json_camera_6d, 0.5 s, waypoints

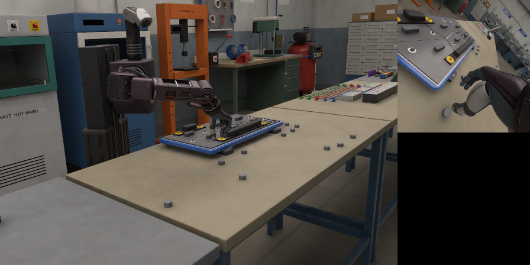R 73 13 1358, 3 96 26, 64 -22 74, 39, tips 13 13 104, 20 65 105, 5 65 105, -9 34 55, -18 33 50. Base. Camera 468, -3 -96 -26
{"arm": {"position": [0.073, 0.013, 1.358], "rotation": [-0.771, -0.149, 0.620, 0.637, -0.220, 0.739], "gripper": 0.039, "thumb": [0.013, 0.013, 0.104], "index": [0.020, 0.065, 0.105], "middle": [0.005, 0.065, 0.105], "ring": [-0.009, 0.034, 0.055], "little": [-0.018, 0.033, 0.050]}, "base": [0.000, 0.000, 0.000]}

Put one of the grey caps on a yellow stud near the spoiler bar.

{"arm": {"position": [0.117, 0.048, 1.251], "rotation": [-0.299, -0.236, 0.925, 0.954, -0.106, 0.281], "gripper": 0.039, "thumb": [0.013, 0.013, 0.104], "index": [0.020, 0.065, 0.105], "middle": [0.005, 0.064, 0.105], "ring": [-0.009, 0.034, 0.055], "little": [-0.018, 0.032, 0.050]}, "base": [0.000, 0.000, 0.000]}
